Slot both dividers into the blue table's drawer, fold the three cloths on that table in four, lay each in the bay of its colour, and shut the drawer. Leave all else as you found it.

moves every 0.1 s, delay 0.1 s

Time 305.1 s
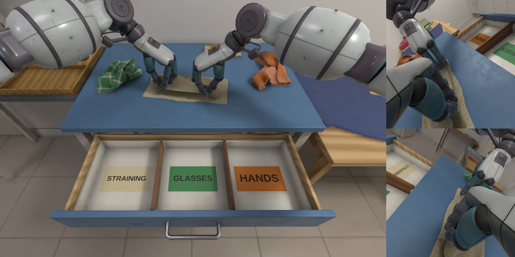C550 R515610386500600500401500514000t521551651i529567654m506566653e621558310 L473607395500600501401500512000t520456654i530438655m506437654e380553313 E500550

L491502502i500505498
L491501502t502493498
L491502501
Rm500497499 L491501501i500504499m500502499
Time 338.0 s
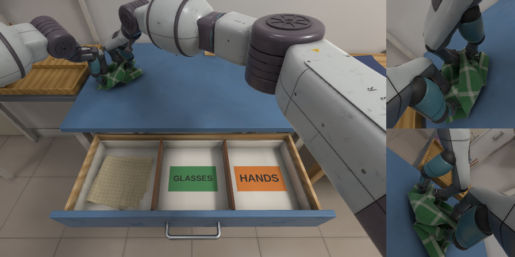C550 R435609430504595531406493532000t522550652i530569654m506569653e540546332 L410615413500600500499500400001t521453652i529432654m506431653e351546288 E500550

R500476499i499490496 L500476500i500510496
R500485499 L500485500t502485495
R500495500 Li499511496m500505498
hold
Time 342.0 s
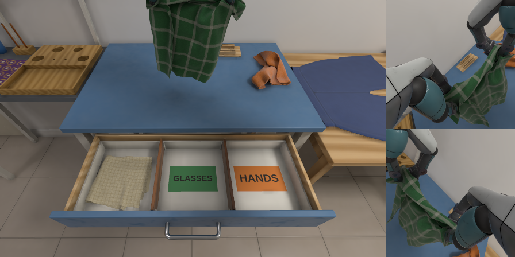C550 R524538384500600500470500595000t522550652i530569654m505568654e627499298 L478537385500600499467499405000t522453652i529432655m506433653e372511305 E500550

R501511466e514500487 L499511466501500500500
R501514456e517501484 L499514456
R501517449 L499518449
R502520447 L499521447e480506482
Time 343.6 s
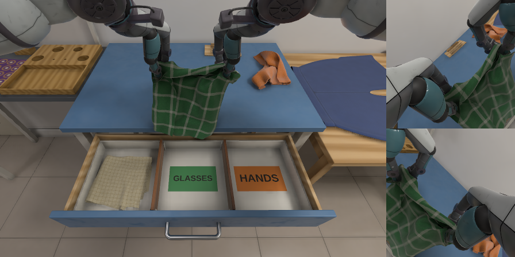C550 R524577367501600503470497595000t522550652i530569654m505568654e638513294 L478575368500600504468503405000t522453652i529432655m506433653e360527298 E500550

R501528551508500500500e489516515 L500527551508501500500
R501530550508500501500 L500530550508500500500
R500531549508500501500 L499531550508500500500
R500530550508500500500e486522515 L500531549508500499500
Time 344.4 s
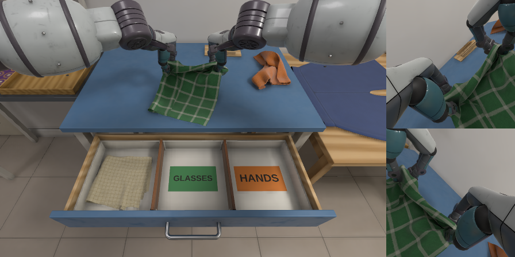C550 R525600408501598521469480593000t522550652i530569654m505568654e626528307 L478599409500598521467520408000t522453652i529432655m506433653e372542309 E500550

R500531548508500501500e481526515 L500530549509500500500e521521513
R500528542507500500500e482524513 L500527543508500500500e519520511
R501523535506500500500e484522510 L500523535506500500500e516518509
R500516527506500500500e488517507 L499517526505500500500e513514507
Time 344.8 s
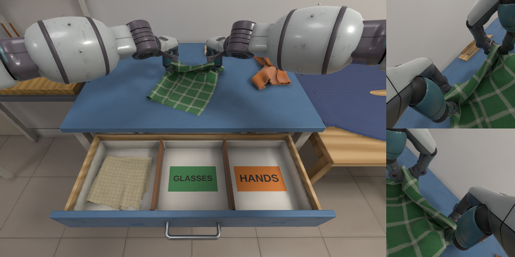C550 R525612426501596529469472591000t522550652i530569654m505568654e618537313 L479610427500595530467529410000t522453652i529432655m506433653e380549314 E500550

R500511519 L500511519504500500500
R500506510503500500500 L499506511
R501502504
hold
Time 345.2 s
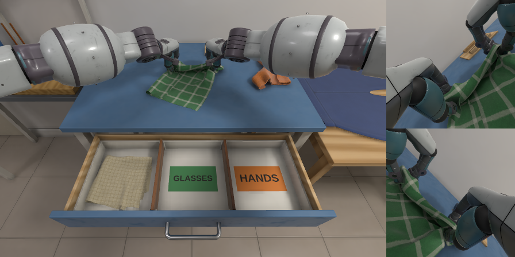C550 R525616433501594534469468590000t522550652i530569654m505568654e614542316 L479614434500594534467532411000t522453652i529431655m506433653e384553316 E500550

hold
hold
Rt501511496i500492497m501498498 Lt501488496i500510496m500501499
Rt500499499i500502499m501506499 Lt500499499i500499499m500493501
Rt499485501i500513500m500514500 Lt500513501i501487500m500485501
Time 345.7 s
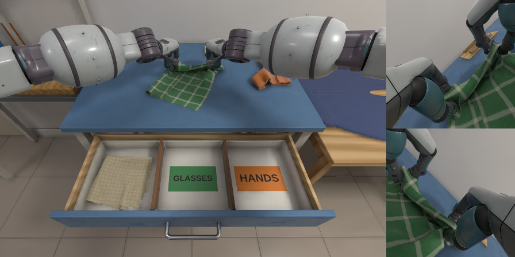C550 R525615433501594534469468590000t522550652i530569654m506569654e614542316 L479614434500594534467533411001t522453652i529431655m506432653e384553316 E500550

Rt499480502i500517501m500516501 L500500500t500518501i500483500m500484501
Rt499483502i500515501 Lt500516501i500485500m500488500
Rt500492501i500506501 Lt500508500i500493500m500495500
Ri500501500
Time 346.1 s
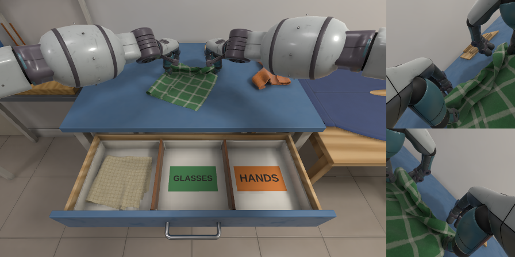C550 R525615433501594534469468590034t521531653i530586655m506586654e614542316 L479614434500594534467533411034t522469653i530414654m506414654e384553316 E500550

hold
hold
Lt500501501i500501500
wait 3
R500487500 L500488500
R501474499 L499474499
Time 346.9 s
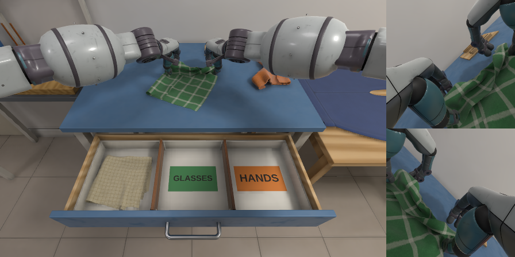C550 R525615433501594534469468590036t521530654i530586655m506586654e614542316 L479614434500594534467533411036t521470654i530414654m506414654e384553316 E500550

R504463494499500500500e508475495 L496463494499500499500e491479497
R509465486496500500500e513472492 L491464485497500500500e486476493
R518470476494500500500e522473485 L482472474494500500500t500500499e477478486
R525481465492500500500e528478479 L476482465492500500500e470481480
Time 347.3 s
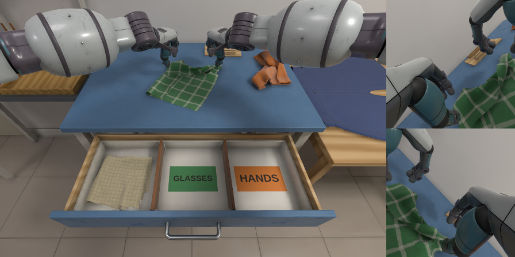C550 R527603431501595533469469590036t521530654i530586655m506586654e617534314 L477602432501594533468531411036t521471654i530414654m506414654e381547315 E500550

R530489459490501500500e532481476 L471490460490500500500e468484476
R530491457489501500500e531483474 L470492457490500500500e468485474
R530491457489500500500e530485472 L469493456489500500500e468487472
R531492457489500500500e530487471 L469494456489500500500e470488472
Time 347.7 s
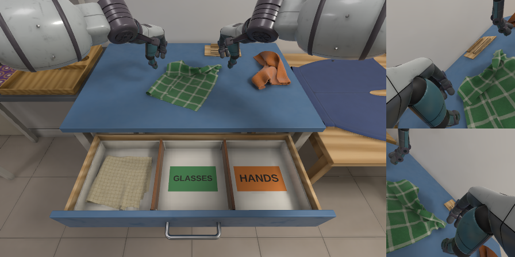C550 R537597415501598522470480593036t521530654i530586655m506586654e629527304 L466596416501597522468521408036t521471653i530414654m506414654e368540306 E500550

R531493457489500500500e528489469 L470493456489500500500e473489472
R530493458489500500500e526491470 L471494457489500500500e474490471
R527493463490500500500 L473494462490500500500
R522495470491500500500 L478497469491500500500
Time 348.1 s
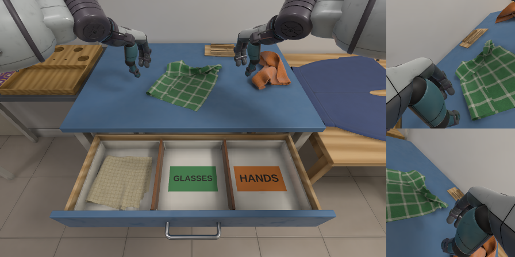C550 R549594396500600509470492595036t521530654i530586655m506586654e641523292 L454594398500600509468509406036t521471653i530414654m506414654e356536294 E500550

R513497483 L487499482494500500500
R505499494
hold
hold
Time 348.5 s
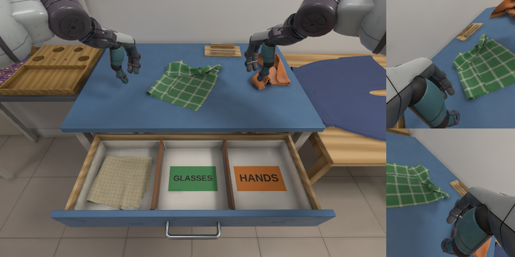C550 R555592388500600501470499595036t521530654i530586655m506586654e647522286 L447593389500600502468502405036t521471653i530414654m506414654e351535288 E500550

R499501500499500500500
hold
L500499499
hold
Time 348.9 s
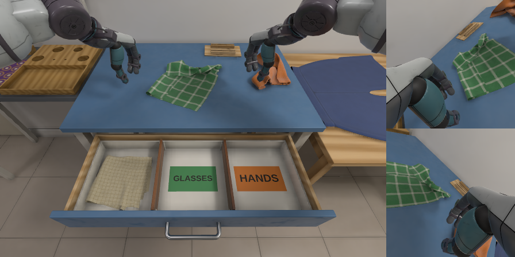C550 R555592388500600500470500595036t521530654i530586655m506586654e646522286 L447593389500600501468501405036t521471653i530414654m506414654e351535288 E500550

L500499500
hold
hold
hold
R495502509501494499500t500497500i500503500m500502500 L509503499500493500500t500504500i500495500m500495500
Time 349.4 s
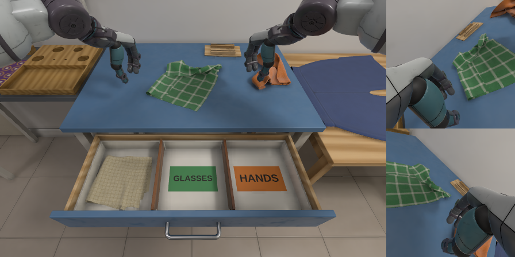C550 R555592388500600500470500595036t521530654i530586655m506586654e646522286 L447592389500600501468501405036t521471653i530414654m506414654e351535288 E500550

R489505519501487498500t500496500i500504500m500504500 L519506498499486500500t500508500i500492500m500492500
R486508525502483498500e484501519 L526508498499482500500i500493500e518498522
R486508526502482499500e484503519 L526507499500481500500
R486507524502482499500e484505518 L526506498501481501500
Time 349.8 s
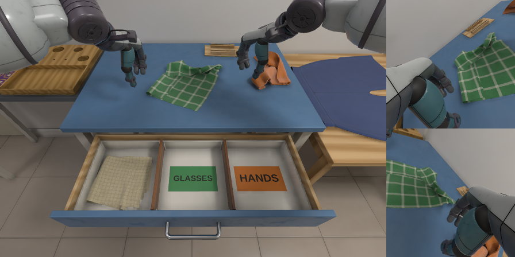C550 R551595395502600502454499589043t521526654i530590655m506590655e642522291 L455595388501600500486500401051t521478653i530407654m506406654e355535293 E500550

R485506523502482499500e483507519 L525505497500481501500
R485507523502483499500e482508519 L525507496500481501500
R486506524503483499500 L525506497500481500500
R486507524503482499500 L526507497500482501500
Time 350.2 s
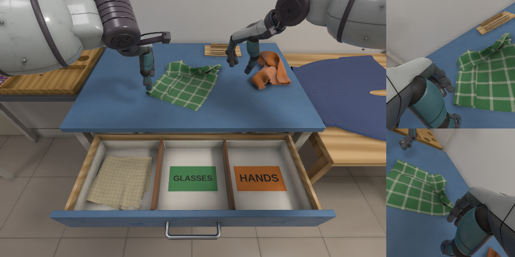C550 R545597405503600505433498574044t521526654i530590655m506590655e635525299 L465597387501600501514501401052t521478653i530406654m506406654e365535303 E500550

R486508523502482499500 L526507498500482501500
R486507524502483498500 L526507498499482501500
R486507524502483498500 L525507497499481500500e536502525
R485507524502482498500 L525507497500481501500e537501524
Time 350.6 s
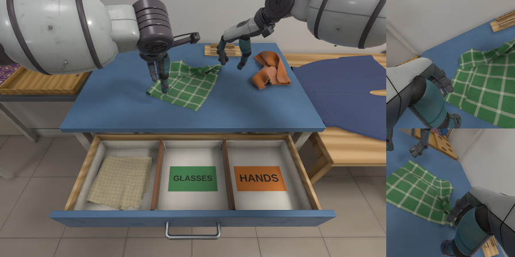C550 R540600415503600509417498555044t521526654i530590655m506590655e626531307 L475600386501600500539500408052t521478653i530406654m506406654e377537313 E500550

R485507523502482499500 L525506497500482501500e539503523
R486507523503483499500 L526506498499482501500e538507521
R486508524503483498500 L526507498499482500500e540506520
R486507524502482498500 L526508497500481500500e539499518
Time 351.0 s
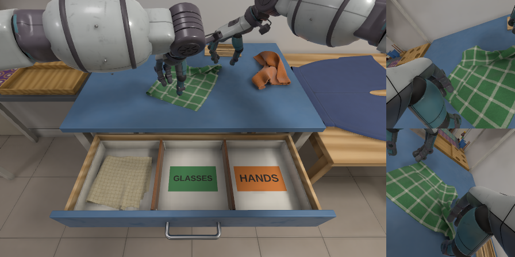C550 R534603425502599513405498533044t521526654i530590655m506590655e614539316 L485602385501600500562499421052t521478653i530406654m506406654e392538322 E500550

R485508524502482498500 L525508497500481501500e541491517
R486512523502483498500 L524511498500482501500e543485516
R487519520502485498500 L522518498499484501500e539484513
R492526513502490499500 L514525499500490500500e530487509
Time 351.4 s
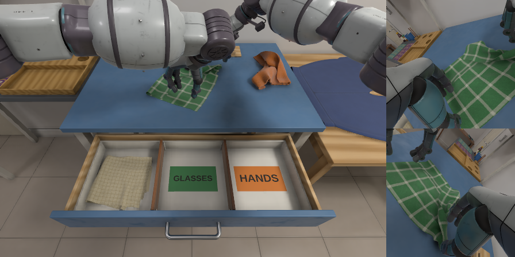C550 R529607435501599516400499508044t521526654i530590655m506590655e596544325 L495607383500600500580500440052t521478653i530406654m506406654e408536329 E500550

R496529506 L506528499500495500500e514500504
R500525502 L501524499e506508502
R500517500 L500517499e503509501
R500508500 L500508500
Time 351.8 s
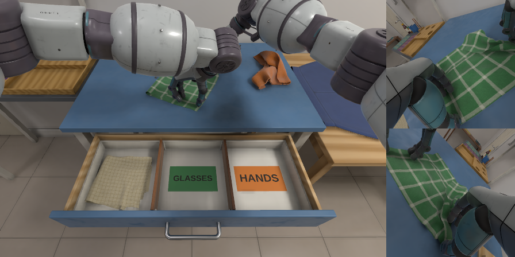C550 R527617438500599517400500502044t521526654i530590655m506590655e586550328 L498616383500600500584500446052t521478653i530406654m506406654e417535331 E500550

R500505500500500499500
Ri500501500
Lt500500501
Rt500504500i500500501m500498500 Lt500498500i500501500m500501500
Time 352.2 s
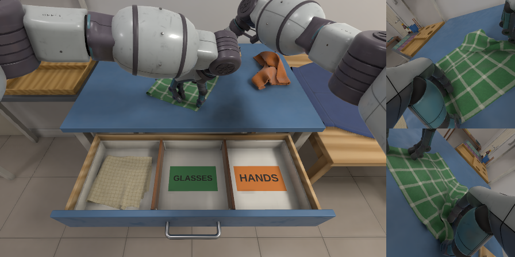C550 R527618438500598517400499502044t521526654i529589654m506590655e585551328 L498617383500600500584500446052t522478653i530406654m506406654e417536331 E500550

Rt500508500i500496501m500495500 Lt500495500i500505500m500505500
Rt500510500i501492500m500492500 Lt500492500i500508500m500508500
R501506501t500511500i501489500m500490500 L499506501t500489500i500511500m500510500
R501506501t500504500i500488500m500489500 Lt500489500i500511500m500511500
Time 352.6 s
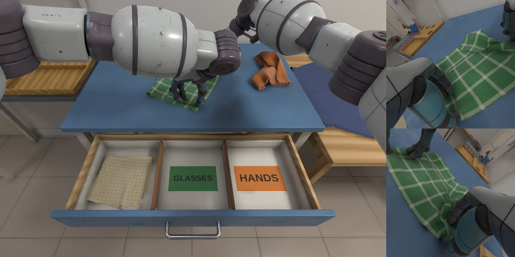C550 R527618438500598517400499502029t521534654i530585655m506584655e585551328 L498617383501600500584500446041t521473653i530412654m506412654e417536331 E500550

Rt500504500i500495500m500495500 Lt500490500i500511500m500511500
Rt500501500m500499500 L500506500t500490500i500504500m500505500
Rt501513496i500491497m500497498 Lt500497500i500504500m500504500
Rt503524492i500484495m500492497 Lt500497500i500503500
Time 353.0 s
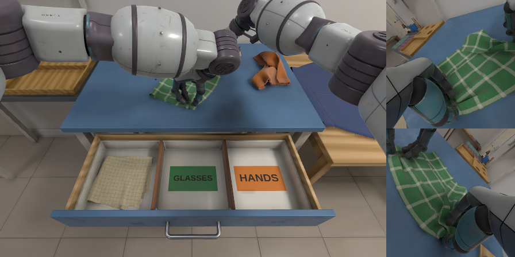C550 R527618438500598517400499502018t521539654i530578655m506577655e585551328 L498617383501600500584499446019t521462653i530422654m506423654e417536331 E500550

Rt503526490i500482494m500491496 L499506501t501496499i500503499m500502499
Rt502516494i500489496m500495498 Lt502482495i500511497m500506498
Rt502511496i499491497m500499500 Lt503470489i500517493m500510496
Rt502508498i499493498m500501501 Lt503474490i499516494
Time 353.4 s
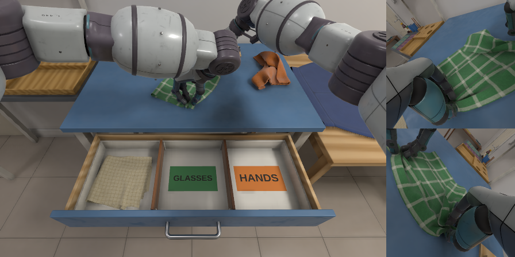C550 R527618438500599517400500502000t522551650i530571653m506569651e585551328 L498617383501600500584499446002t522452651i530431652m506428653e417536331 E500550

Rt501504499i500495499m500502501 Lt502483494i499511496
Rt501501500i500497499m500502501 Lt501488496i500508498m501502500
Rt501499501i500498500m500502502 Lt501492497i500507498
Rt501497501i500499500 Lt500496499i500505499m500501500
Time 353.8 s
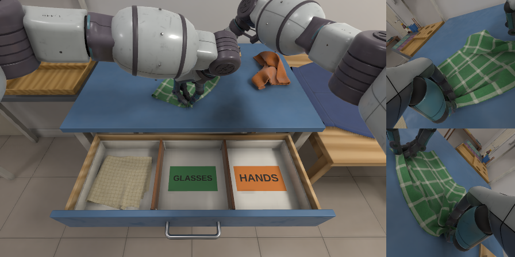C550 R527618438500599517400500502000t521550651i530571653m506571652e585551328 L498617383500600500584500446000t522450650i530431653m506431652e417536331 E500550

Rt500497501i500500501m500501501 Lt500499500i500502500m500500501
Rt501500500i500499500 Lt500498500i500502500
Rt501506498i500496499m500498499 Lt501491497i500506498m500503499
Rt502513496i500492497m500496498 Lt501489497i500507498
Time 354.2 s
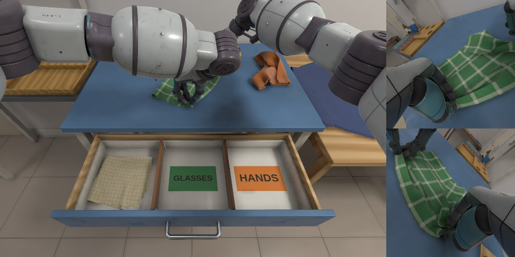C550 R527618438500599517400500502003t521547652i530570653m506572654e585551328 L498617383500600501584500446000t522451651i530431653m506431653e417536331 E500550

Rt502513496 Lm500503499
Li499508497m500503499
R501503501i500492497m500499500 L500503501t501488496m500504499
R501501501m500499500 L500501501
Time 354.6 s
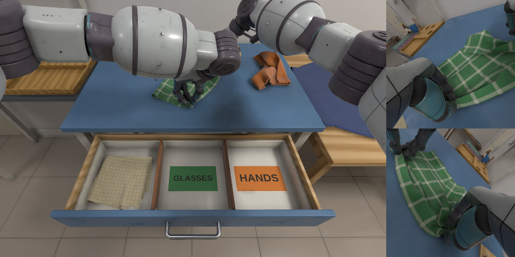C550 R527618438500599517400500502000t521550651i530570653m506568652e585551328 L498617383500600501584500446000t522450651i530431653m506432653e417536331 E500550

Ri499491497 Li500509497
R500499501m500499500 L500500500
R500491500t502511496 L500492500
R499482499m500499500 L500482501e498487499
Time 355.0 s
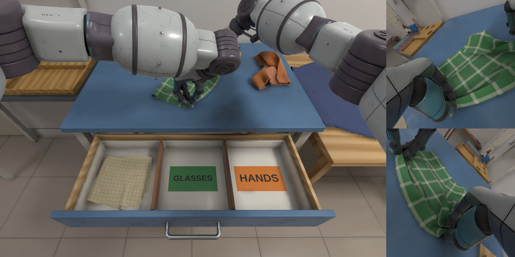C550 R527617438500599517400500502000t521550651i529570654m506568652e585551328 L498617383500600500584500446000t522450652i530431654m506433653e417535331 E500550

R500475499i500490497 L500475501e500477499
R500476498 L501476501m500503499e504469499
R500485499t502512496m500498499 L501485500
R500495500 Li500510497
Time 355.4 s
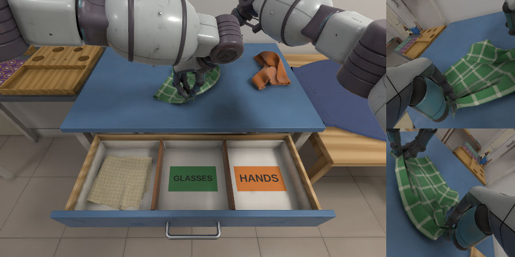C550 R527608437501598517400500502000t521550651i530569654m506568653e587547328 L498608384500600500584500446000t522450652i530431654m506433653e417528331 E500550

Lt501487496
hold
Lm501504498
Lt501486495i499510496
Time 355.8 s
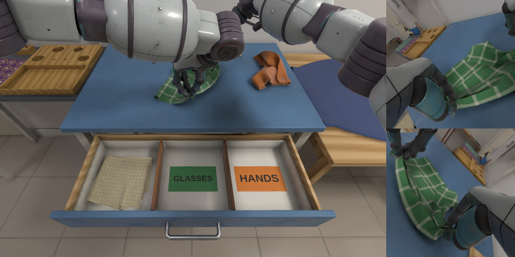C550 R527608437501599517400500502000t521550651i530569654m506567652e587546328 L498608383500600500584500446000t522450652i530432654m506434653e417525330 E500550

R500499499
R500499499
hold
hold
